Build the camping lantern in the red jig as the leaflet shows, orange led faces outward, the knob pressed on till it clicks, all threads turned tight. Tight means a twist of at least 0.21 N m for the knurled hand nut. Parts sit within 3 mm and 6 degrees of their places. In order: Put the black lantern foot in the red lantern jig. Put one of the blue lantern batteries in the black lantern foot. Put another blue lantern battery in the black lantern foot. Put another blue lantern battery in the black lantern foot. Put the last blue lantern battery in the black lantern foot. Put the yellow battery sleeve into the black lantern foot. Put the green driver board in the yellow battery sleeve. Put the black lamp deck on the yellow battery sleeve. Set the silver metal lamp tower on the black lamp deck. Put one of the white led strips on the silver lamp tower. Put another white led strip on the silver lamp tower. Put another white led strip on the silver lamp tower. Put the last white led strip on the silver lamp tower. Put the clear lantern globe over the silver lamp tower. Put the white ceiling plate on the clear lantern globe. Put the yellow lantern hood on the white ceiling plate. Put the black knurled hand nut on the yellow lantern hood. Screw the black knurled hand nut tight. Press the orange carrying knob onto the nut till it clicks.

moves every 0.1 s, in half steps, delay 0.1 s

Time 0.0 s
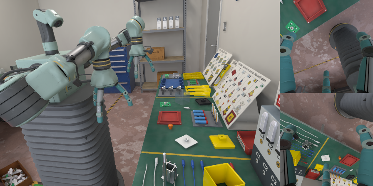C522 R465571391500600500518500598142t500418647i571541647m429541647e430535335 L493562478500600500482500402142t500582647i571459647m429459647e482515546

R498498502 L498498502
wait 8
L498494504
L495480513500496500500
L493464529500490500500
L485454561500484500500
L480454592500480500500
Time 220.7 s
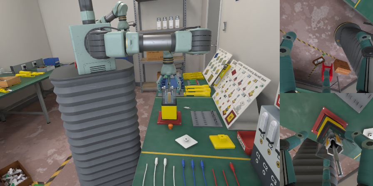C522 R534590481500600497484497401096t500444647i548528647m451528646e552521416 L466529599500600500576500435142t500582647i571459647m429459647e405503611

R500388484t500509500i492495500m508495500
R502392460502496500500t500512500i490494500m510494500
R508426422502494500500i490494500m511494500
R514470383502490500500t500511500i490494500m510494500
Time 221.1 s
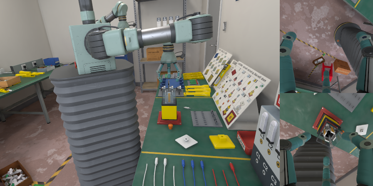C522 R534573478500600497485497401079t500453647i541524647m459524646e551510413 L466529599500600500576500435142t500582647i571459647m429459647e405503611

R517514357502490500500t500511500i490494500m510494500
R518542345502490500500t500512500i490494500m510494500
R518560347502492500500t500512500i489494500m510494500
R516570353500492500500t500513500i489494500m510494500
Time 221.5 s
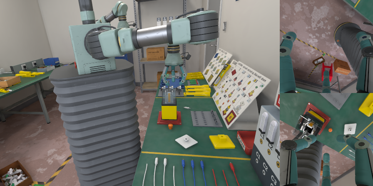C522 R538575455500600499491499400053t500466647i530517647m470517647e546509390 L466528599500600500576500435142t500582647i571459647m429459647e405503611

R515580361500492500500t500502499i498499499m502499499
R514590369500492500500t500505498i493496498m507496498
R513604379502492500500t500503500i497498500m503498500
R512618391t500503500i497498500m503498500
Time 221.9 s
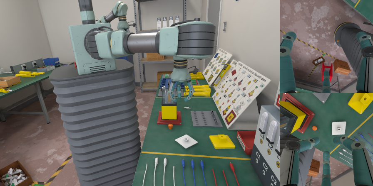C522 R541589433500600499495499400036t500474646i522513646m477513646e534515366 L466529599500600500576500435142t500582647i571459647m429459647e405503611

R510626411500494498500t500505499i495497498m505497498
R507626432500494498500t500501500i499500500m501499500
R505610456t500502499i497498499m502499499
R501586476t500504499i495497498m505497499
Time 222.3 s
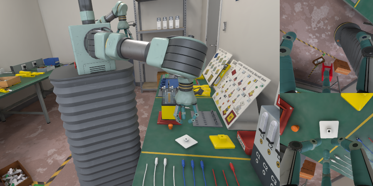C522 R543609418500600500499500400028t500478646i518511645m481511645e525524356 L466528599500600500576500435142t500582647i571459647m429459647e405503611

R499554490t500499500i500500501m499500500
R498526496t500502499i497499499m503498499
Rt500497502i504502502m497502502
R498500500
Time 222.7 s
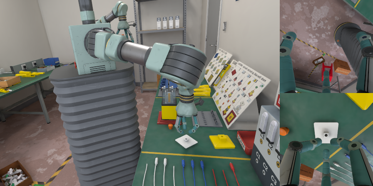C522 R543619416500600500499500400024t500480645i516510645m482510645e524529356 L467528599500600500576500435142t500582647i571459647m429459647e405503611

hold
R498498500i502501501
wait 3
R498498500
hold
hold
R498514502500498500500
R498532502
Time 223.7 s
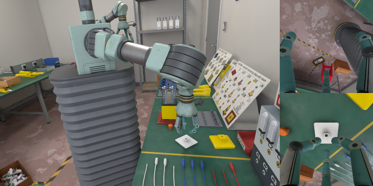C522 R543619416500600500499500400029t500477647i520511647m480511646e524529356 L466528599500600500576500435142t500582647i571459647m429459647e405503611

R498548502
R498554498
R498548500
R498536498
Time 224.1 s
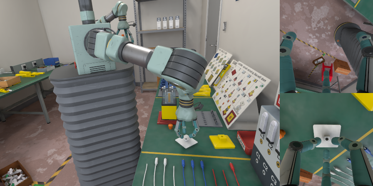C522 R543626417500600500500500400029t500477647i520511647m480511646e526532358 L466528599500600500576500435142t500582647i571459647m429459647e405503611

R498520498
hold
R498502500
hold
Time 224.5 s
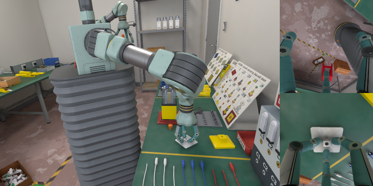C522 R543631417500600500500500400029t500477647i520511647m480511646e526535359 L466528599500600500576500435142t500582647i571459647m429459647e405503611

Rt500505500i496498500m503498500
Rt500506500m504498500
Rt500506500i495498500m504498500
Rt500506500i495497500m504498500
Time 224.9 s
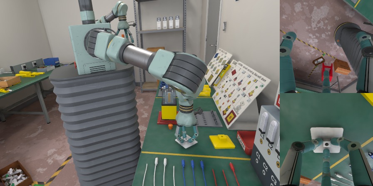C522 R543631417500600500500500400023t500482647i517510647m483510646e526535359 L466528599500600500576500435142t500582647i571459647m429459647e405503611

Rt500501500i500499500m504498500
Rm504498500
Rm504497500
Rt500500499m504497500
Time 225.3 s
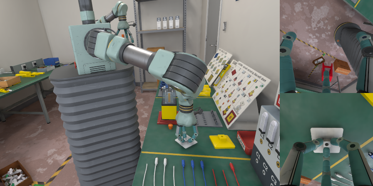C522 R543631417500600500500500400019t500483647i517510647m487508647e526535359 L466529599500600500576500435142t500582647i571459647m429459647e405503611

Rm504497500
Rm502499500
Rt500505498i494497497m504498497
Rt500508497i491495496m506497496
Rm506497496
hold
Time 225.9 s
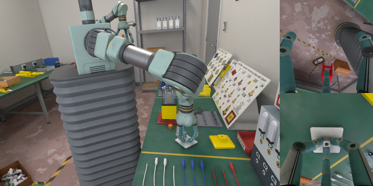C522 R543631417500600500500500400015t500484646i516509647m490506646e526535359 L466528599500600500576500435142t500582647i571459647m429459647e405503611

hold
R498476500
R498452502500498500500
R497418506500494500500e499458488
R497392510500488500500e499446488
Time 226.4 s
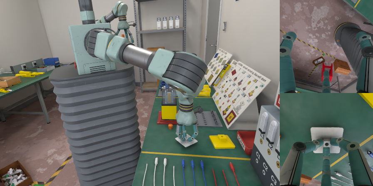C522 R543628417500600500500500400014t500484646i516510647m490506646e526534358 L467528599500600500576500435142t500582647i571459647m429459647e405503611

R494370519500482500500
R491358531500476500500i491494496m507496497
R487356543500472502500
R484358555500470502500i492494496
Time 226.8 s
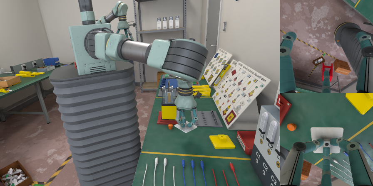C522 R542609420501600500509500400014t500484646i516509647m490506646e525524356 L466528599500600500576500435142t500582647i571459647m429459647e405503611

R481364568500466502500m507496496
R477372580500462500500
R474382594500458500500e560432583
R471392604500454500500e562428595
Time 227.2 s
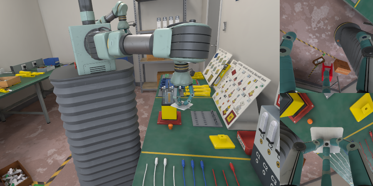C522 R540586430500600501528500404014t500484646i516509647m491505646e531515361 L466528599500600500576500435142t500582647i571459647m429459647e405503611

R468404613500450500500
R467418621500446500500
R467444619502442500500
R470472607502442500500
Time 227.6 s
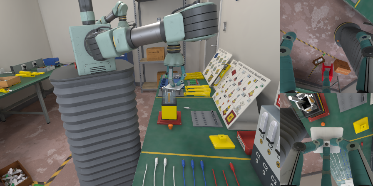C522 R535570449501600500553500415014t500484646i516509647m491505646e541503379 L466529599500600500576500435142t500582647i571459647m429459647e406503611

R478502574502454500500
R488522541502468500500
R495522513
R496514502
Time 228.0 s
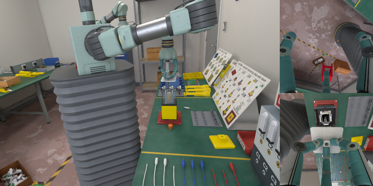C522 R531568464500600501575500434014t500484646i516509647m491505646e547500395 L466529600500600500576500435142t500582647i571459647m429459647e406503611

hold
hold
R498498498
hold
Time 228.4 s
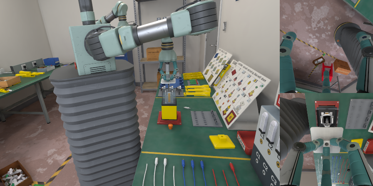C522 R531570464500600501577501436014t500484646i516509647m491505646e547502396 L466528599500600500576500435142t500582647i571459647m429459647e405503611

hold
hold
R499498494
R499498494
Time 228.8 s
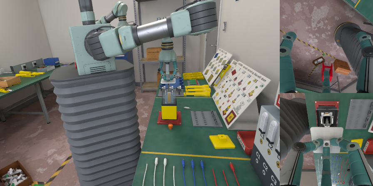C522 R531570464500600501577501436014t500484646i516509647m491505646e547502396 L466529599500600500576500435142t500582647i571459647m429459647e405503611

Ri492493495m506496496
hold
hold
R502498516
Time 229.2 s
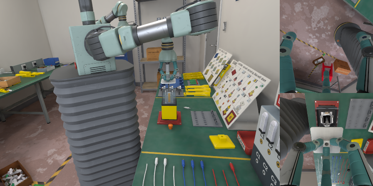C522 R531570464500600501577501436014t500484647i516509646m491505646e547502395 L466529599500600500576500435142t500582647i571459647m429459647e405503611

R506500535
R509500551
R510502553
R506504539t500505498i494496497m503498498
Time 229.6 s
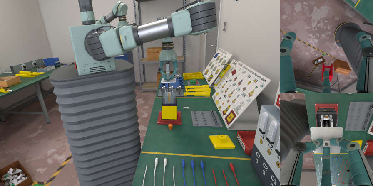C522 R532570469500600501577501436014t500484647i516509646m491505646e548502400 L466528599500600500576500435142t500582647i571459647m429459647e405503611

R502510520m502498499
R500512504i494495497
R500514498
hold
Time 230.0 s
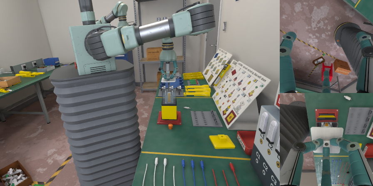C522 R532572474500600501577501436015t500484647i516509646m490505646e549503406 L466529599500600500576500435142t500582647i571459647m429459647e405503611

hold
hold
R498498498
R498498496500498500500
